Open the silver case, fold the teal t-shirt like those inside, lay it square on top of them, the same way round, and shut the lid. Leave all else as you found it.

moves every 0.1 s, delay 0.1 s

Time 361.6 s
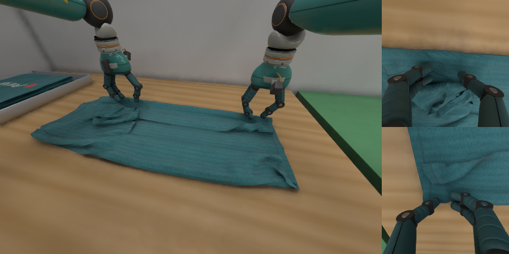C538 R549558341502600508402500520019t500481646i512518646m488518646e559491263 L444556360502600507598500479048t500533645i512468646m488468646e394479302 E525538

hold
R499500498 L499500497499500500500
R499500496 L499500494
R500501494 L498500491
R500501494 L498500490499500500500
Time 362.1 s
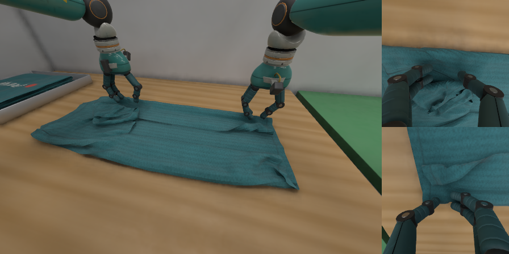C538 R549558339502600508402500520019t500481646i512518646m488518646e562493262 L443556357502600506598500479048t500533645i512468646m488468646e393478301 E525538

R499500494 L498500489
R499500493 L498500489499500500500
R499501492499501501500 L497501488499500500500
R498500492 L497501486498500500500
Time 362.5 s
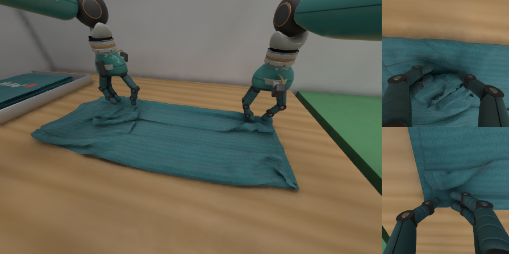C538 R548558336502600507402500521019t500481646i512518646m488518646e567495260 L443556353502600505598499479048t500533645i512468646m488468646e390477300 E525538

R498500492 L497500486498500501500
R498501491e510502495 L497500486
R499501491499500500500 L497501485498500500500
R499500490 L497500484498500500500
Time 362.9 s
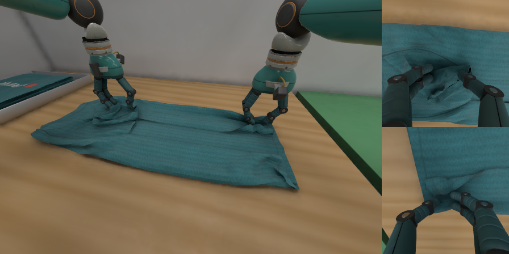C538 R548559332502600507402500521019t500481646i512518646m488518646e571496258 L441556346501600503598500479048t500533645i512468646m488468646e387476297 E525538

R498501490 L497501484
R499500490 L497501484498500500500
R499500490499500501500 L497500484
R498501490 L497500484498500501500
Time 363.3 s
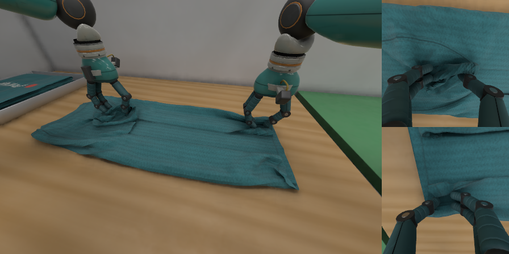C538 R547559328501600506402500521019t500481646i512518646m488518646e575499255 L440557340501600500598499479048t500533645i512468646m488468646e384474295 E525538

R498500490 L497501484498500501500
R499500490499500500500 L497501484498500500500
R499500491498500500500 L497501484498500500500
R499501491 L497500484498500500500
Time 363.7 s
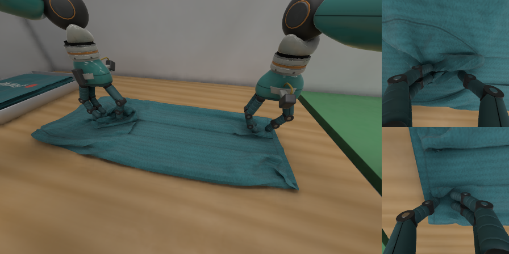C538 R547559324501600505402500521019t500481646i512518646m488518646e578500253 L439557333500600498598500479048t500533645i512468646m488468646e381473293 E525538

R499501491499500500500 L497500485498500501500
R499500490499500500500 L498501486498500501500
R499500491499500501500 L497501486498500500500
R499500492499500501500 L497501486498500500500
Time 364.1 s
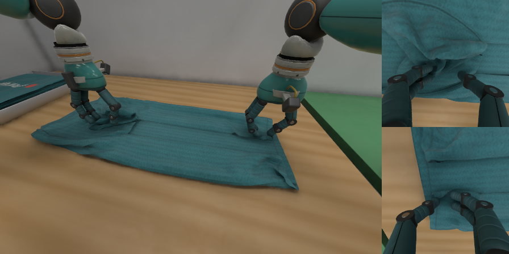C538 R546559320501600503402500521019t500481646i512518646m488518646e580502251 L438557326499600495598500479048t500533645i512468646m488468646e379471291 E525538

R499500492 L498500487498500500500
R499500493499500500500 L498500488
R500500494498500500500 L498500490499500500500
R500500494 L498501490499500501500
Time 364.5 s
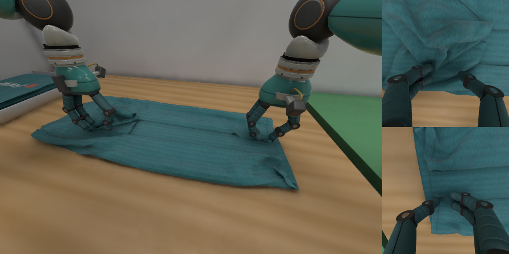C538 R546559316500600501402500521019t500481646i512518646m488518646e582503250 L437557320499600493598499479048t500533645i512468646m488468646e378470289 E525538

R499500494 L498501491498500501500
R499500495 L498501492
R500500497 L499500495
hold
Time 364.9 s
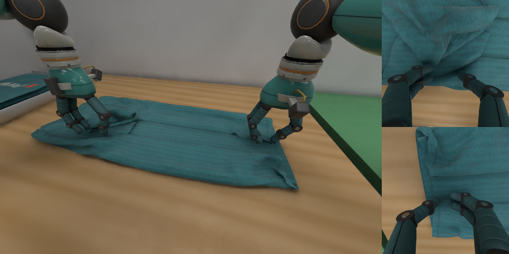C538 R546559314500600501402500521019t500481646i512518646m488518646e583504249 L436557317498600491598500479048t500533645i512468646m488468646e377470288 E525538

hold
hold
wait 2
R500495499t500493500i500507500m500507500 L501492502502500499500t500496500i500505500m500504500
R499490498t500491500i500509500m500509500 L502483503504500499500
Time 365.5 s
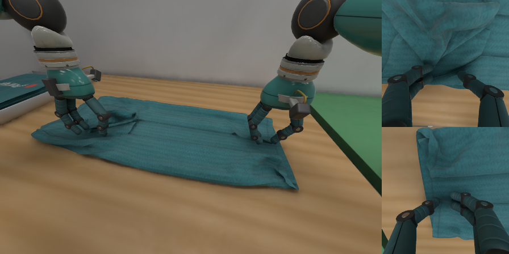C538 R546558314500600501402500521022t500480646i512519647m488519646e583503249 L436556317499600492598500479046t500532645i512469646m488469646e377469288 E525538

R499486498i500508500 L502477505505500499500t500496500i500505500m500504500
R499485497499500501500 L503477506505500499500t500496500i500505500m500504500
R500483497 L504477509506500499500t500496500i500505500m500504500
R500481498 L506478512506500499500t500496500m500504500
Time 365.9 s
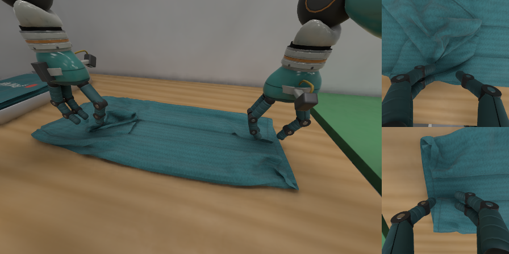C538 R545553313499600500402499521037t500472646i512526647m488526646e585501249 L437548320500600499598500479037t500527645i512474646m488473646e375463286 E525538

R500479499 L507478516505500499500m500502500e503490502
R500479500 L509479519505500499500t500488497i500509498m500509498
R500479500 L510480522505500498500t500497500i500502500m500502500
R499478500e504482505 L512481524505500498500t500502501i500499501
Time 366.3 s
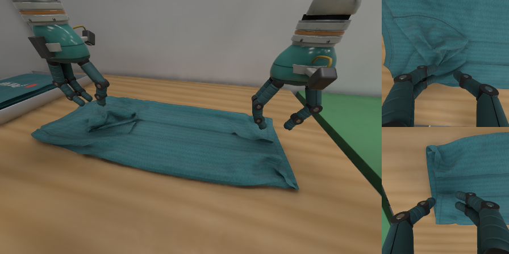C538 R545543312499600500402499521037t500472646i512527647m488527646e586497251 L441537328502600508598500479021t500519644i512481646m488480645e377460287 E525538

R500480500e505478505 L513483526506500499500i500496501
R501480500e504480504 L513486527506500499500m500498501
R500482500e504482504 L513490527505500499500
R500483500e504481503 L513492527504500499500
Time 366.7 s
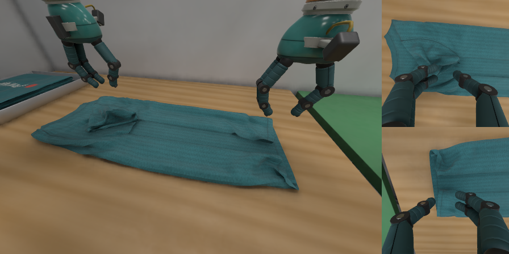C538 R545535312500600500402500521037t500472646i512527647m488527646e588489252 L446532339503599515598500479029t500524646i512478647m488477646e381463292 E525538

R500486500e503486503 L512494525504500499500
R500487501 L510495521
R500494500 L506500512502500500500
hold
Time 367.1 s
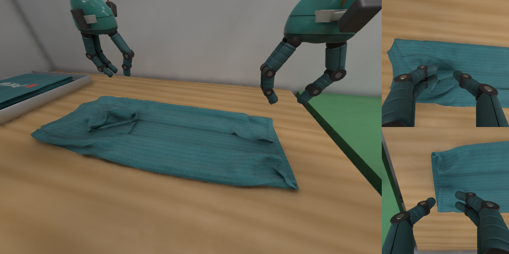C538 R545530312499600500402500521037t500472646i512527647m488527646e589484253 L450529349504598519598500479030t500524646i512477647m488477647e386465296 E525538

hold
L500500499
L500501500
L499508501499500500500
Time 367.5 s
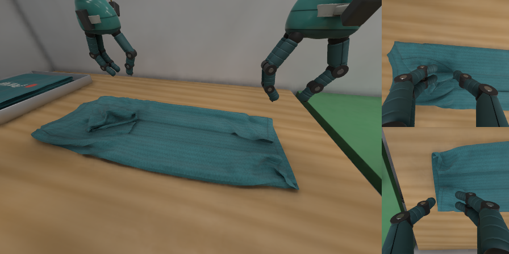C538 R545529312500600500402500521037t500472646i512527647m488527646e589484253 L451529349504598520598500479030t500524646i512477647m488477647e385465296 E525538

L498516503497500501500
L498523503496500501500
L498527504495500501500
L498530503495500501500
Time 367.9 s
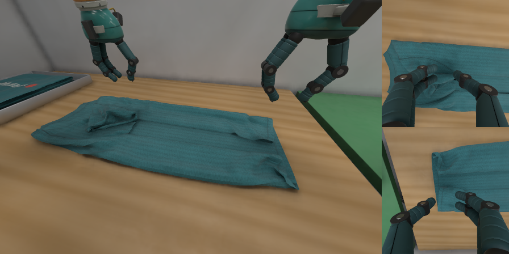C538 R545529312500600500402500521037t500472646i512527647m488527646e589484253 L450538350503599515598500479030t500524646i512477647m488477647e388469298 E525538

L498530502495500501500
L499530501496500501500
L500528501497500501500
L500525500498500501500
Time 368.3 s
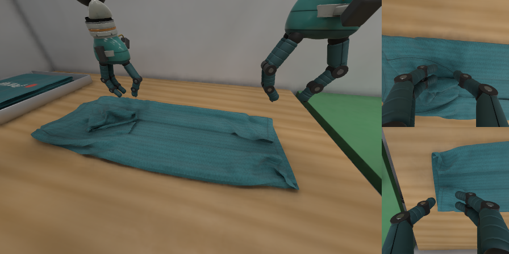C538 R545529312500600500402500521037t500472646i512527647m488527646e589484253 L449550351502600509598500479030t500524646i512477647m488477647e391476300 E525538

L500520500
L500511500499500500500
hold
hold
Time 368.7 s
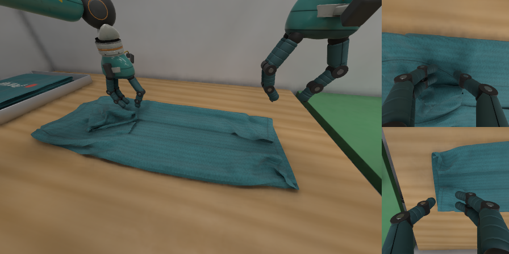C538 R545529312500600500402500521037t500472646i512527647m488527646e589484253 L449556351502600507598500479030t500524646i512477647m488477647e392479301 E525538

hold
L500500496
L500500492
L501500490499500500500
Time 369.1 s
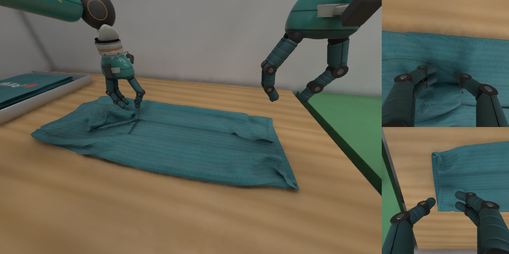C538 R545529312500600500402500521037t500472646i512527647m488527646e589484253 L449556349502600507598500479030t500524646i512477647m488477647e391479300 E525538

L501501489
L501501488499500500500
L501500487
L502500486499500501500
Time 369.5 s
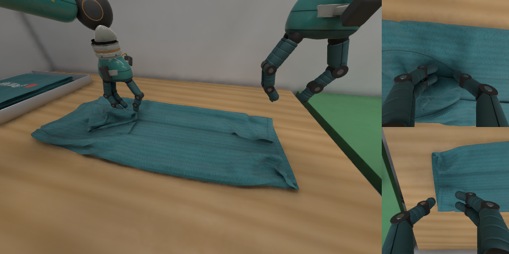C538 R545529312499600500402500521037t500472646i512527647m488527646e589484253 L450557344502600506598500479030t500524646i512477647m488477647e390478299 E525538

L502501485
L501501484498500500500
L501501484
L503501483498500500500
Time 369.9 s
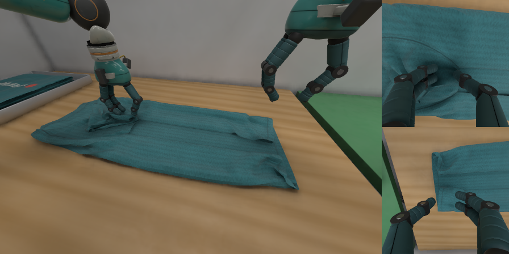C538 R545529312499600500402500521037t500472646i512527647m488527646e589484253 L451557336501600503598500479030t500524646i512477647m488477647e388477298 E525538

L504501482
L504501482499500501500
L504501482498500501500
L504501482
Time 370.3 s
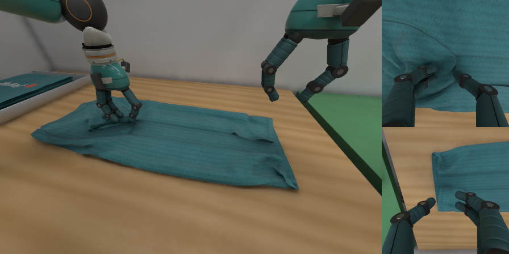C538 R545529312499600500402500521037t500472646i512527647m488527646e589484253 L452557329500600502598500479030t500524646i512477647m488477647e387478298 E525538

L504501482
L503499481499500500500
L502495481
L502491484
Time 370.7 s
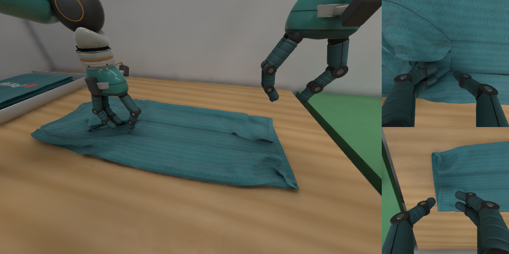C538 R545529312499600500402500521037t500472646i512527647m488527646e589484253 L454556320500600500598500479030t500524646i512477647m488477647e386477297 E525538

L503489489
L504487494
L504486498
L504486500
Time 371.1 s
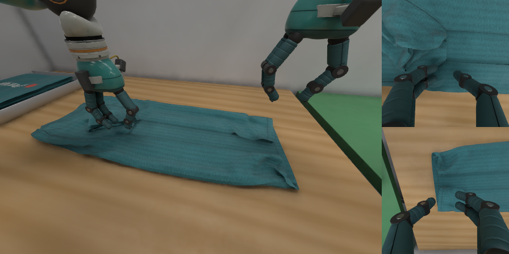C538 R545529312500600500402500521037t500472646i512527647m488527646e589484253 L455551318500600500598500479030t500524646i512477647m488477647e386475296 E525538

L504485500
L504485499e501490501
L504484499
L504484500
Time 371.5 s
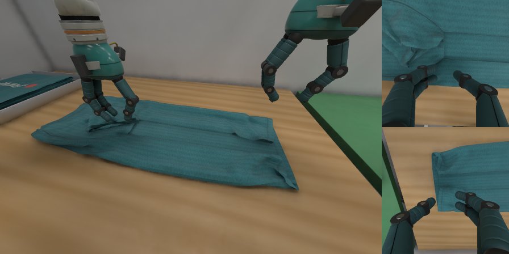C538 R545529312500600500402500521037t500472646i512527647m488527646e588484253 L457545318500600500598500479030t500524646i512477647m488477647e386471297 E525538

L503485500
L503484500
L503484500
L503485499
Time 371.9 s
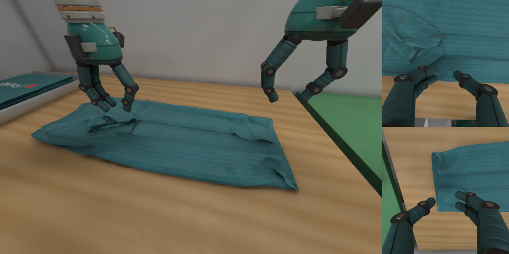C538 R545530312500600500402500521037t500472646i512527647m488527646e588484253 L458538318500600500598500479030t500524646i512477647m488477647e387469297 E525538

L503486499
L503487500
L502489500
L501493500
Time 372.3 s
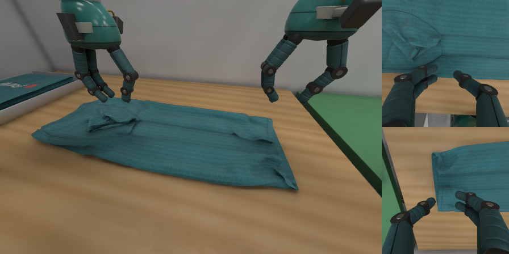C538 R545530312499600500402500521037t500472646i512527647m488527646e588484253 L459533318500600500598500479030t500524646i512477647m488477647e387467298 E525538

hold
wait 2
B500499502
B499496507
B497492515
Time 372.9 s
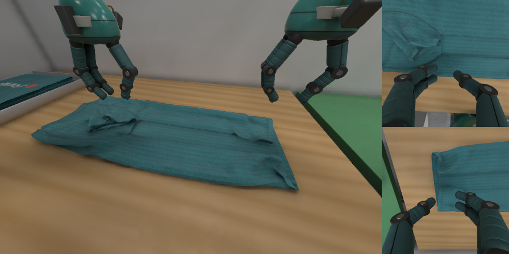C538 R545530312500600500402500521037t500472646i512527647m488527646e589484253 L459532318500600500598500479030t500524646i512477647m488477647e388467298 E525538

B496488524
B495483532
B494479539
B493476545
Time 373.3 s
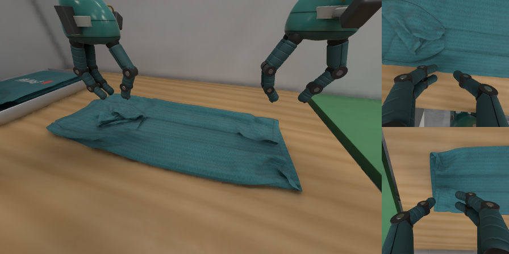C538 R545530312500600500402500521037t500472646i512527647m488527646e589484253 L459532318500600500598500479030t500524646i512477647m488477647e388467298 E525538

B493473552
B492470558
B491467562
B491465566
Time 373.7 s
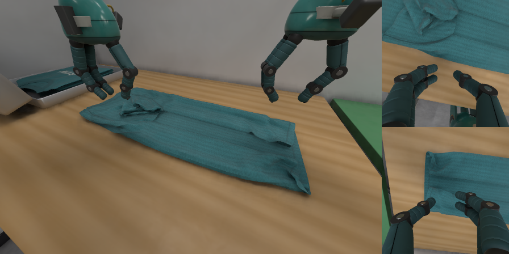C538 R545530312500600500402500521037t500472646i512527647m488527646e589484254 L459532318500600500598500479030t500524646i512477647m488477647e387467294 E525538

B491463570
B490462572
B490461573
B490460574
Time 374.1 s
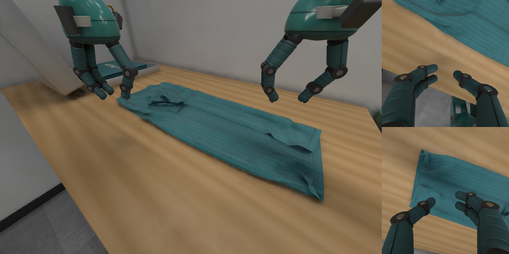C538 R545530312500600499402500521037t500472646i512527647m488527646e588484253 L459532318500600500598500479030t500524646i512477647m488477647e387467298 E525538

B490461573
B490462572
B491463570
B491464567
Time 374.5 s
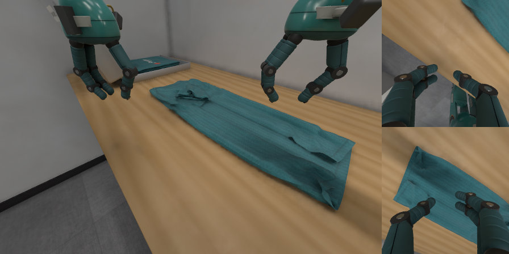C538 R545530312500600500402500521037t500472646i512527647m488527646e588484253 L459532318500600500598500479030t500524646i512477647m488477647e387467298 E525538

B491467563
B492470558
B493473552
B493475546
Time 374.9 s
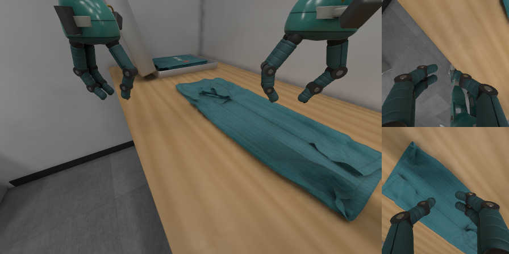C538 R545530312500600500402500521037t500472646i512527647m488527646e588484254 L459532318500600500598500479030t500524646i512477647m488477647e387467295 E525538

B494479539
B495483533
B496487525
B497491517
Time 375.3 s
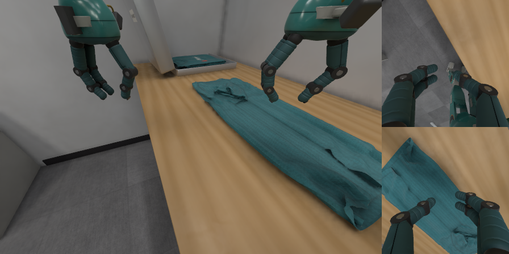C538 R545530312500600500402500521037t500472646i512527647m488527646e588484253 L459532318500600500598500479030t500524646i512477647m488477647e387467298 E525538

B499496508
hold
hold
hold
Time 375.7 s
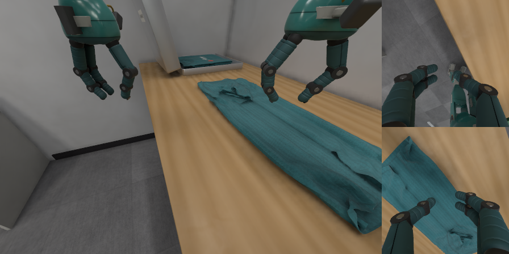C538 R545530312500600500402500521037t500472646i512527647m488527646e588484253 L459532318500600500598500479030t500524646i512477647m488477647e387467298 E525538

hold
hold
E490500
E466500
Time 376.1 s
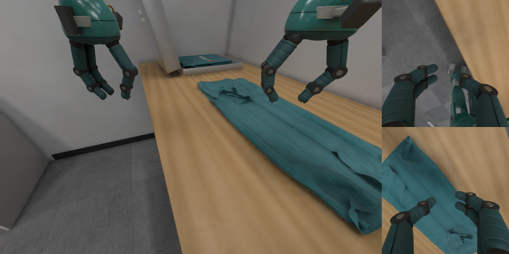C538 R545530313499600500402500520037t500472646i512527647m488527646e588484253 L459532317500600500598500480030t500524646i512477647m488477647e387467297 E525538

E433500
E401500
E379500
E373500
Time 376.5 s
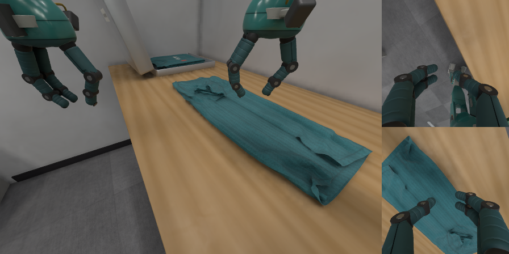C538 R513530323500600500401500485037t500472646i512527647m488527646e575484282 L431532297500600500599500515030t500524646i512477647m488477647e371467254 E504538

E383500
E410500
E445500
hold
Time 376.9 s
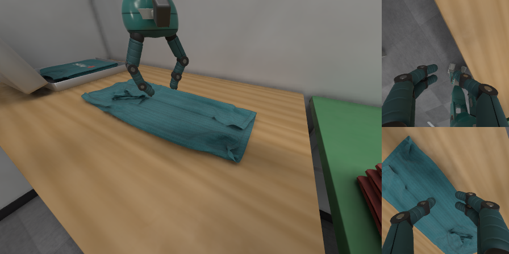C538 R473530320500600499416500445037t500472646i512527647m488527646e546484308 L409532262500600500584500555030t500524646i512477647m488477647e372467197 E480538

hold
hold
hold
hold
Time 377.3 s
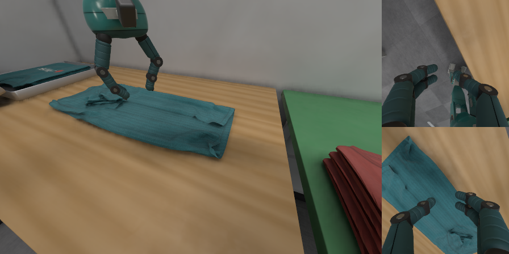C538 R470530319500600499418500442037t500472646i512527647m488527646e543484310 L408532259500600500582500557030t500524646i512477647m488477647e373467193 E478538

hold
R503500502500502500500t500501500i500499500 L505495502500497500500t500503500i500497500m500497500
R507499504500503500500m500499500 L510492504501493500500
R510500505501504500500 L514491505501491500500
R510502505500505500500 L516493505500490500500
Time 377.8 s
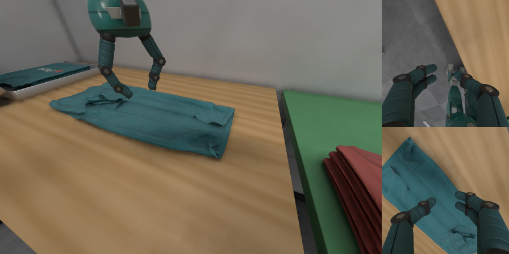C538 R473530320500600500416500446036t500473646i512526647m488526646e545485310 L412529261499600501576500565035t500527646i512475647m488474647e374467196 E478538

R510503505500505500500 L517493506500489500500
R511503506500505500500 L518493507500488500500
R512503507500506500500 L519493508500487500500
R513504507500506500500 L521493508500487499500
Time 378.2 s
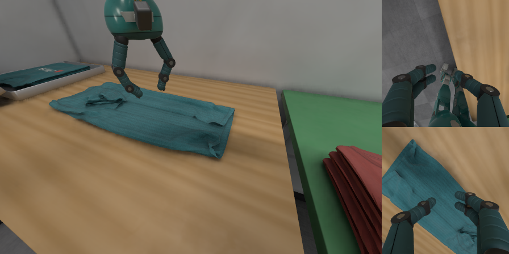C538 R478531323500600500411500454036t500473646i512526647m488526646e550486311 L420526264499600500562500578036t500527646i512474647m488474647e375468203 E478538

R514504507500506500500 L522493508500486499500
R514504507500507500500 L522494509500486500500
R515504508500507500500 L524495510500485500500
R515504508500507500500 L525495511500484500500
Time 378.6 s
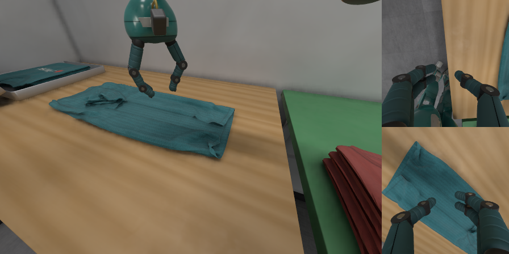C538 R483532326500600500408500461036t500473646i512526647m488526646e556487311 L428524267499600500547500588036t500527646i512474647m488474647e378469213 E478538

R516504509500507500500 L526496511500484499500
R516504509500508500500 L526497512500484499500
R516505509500508500500 L527497512500483500500
R516505509500508500500 L529498513500482500500
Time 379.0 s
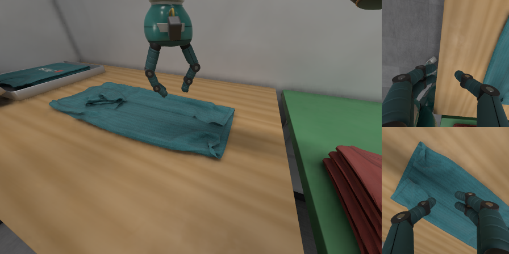C538 R490534330500600500404500472036t500473646i512526647m488526646e562488311 L440522272500600500524500597036t500527646i512474647m488474647e383471225 E478538

R517504509500508500500 L529498513501482500500
R518505509500508500500 L530499513501482500500e518499527
R517505509501508500500 L530499513500482499500
R517505509500508500500 L531500514500482499500
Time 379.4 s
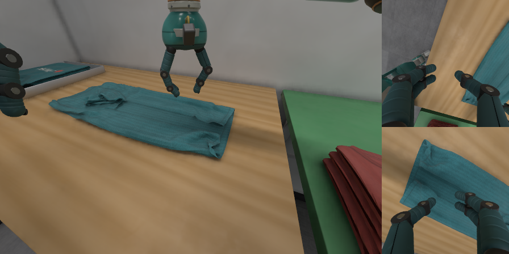C538 R498537334500600500401500485036t500473646i512526647m488526646e568490311 L454522279500600500494500600036t500527646i512474647m488474647e391471237 E478538

R518504509500508500500 L530500514501482499500
R518504509500508500500 L531501514501482499500
R517505509500508500500 L531503515501482499500
R517505509500508500500 L531506515501483498500
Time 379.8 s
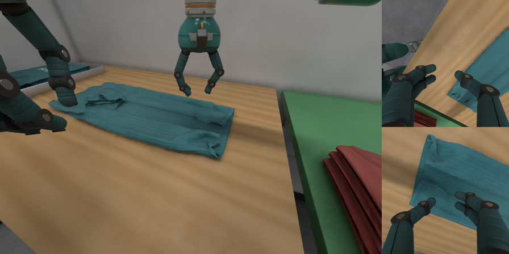C538 R505538338500600500400500496036t500473646i512526647m488526646e574490310 L465522285500600501471499596036t500527646i512474647m488474647e400472247 E478538

R517505509500508500500 L531508515501483498500
R517504509500508500500 L530508515501483499500
R517505508500508500500 L530510515502483499500
R516504508501508500500 L530512515502483498500
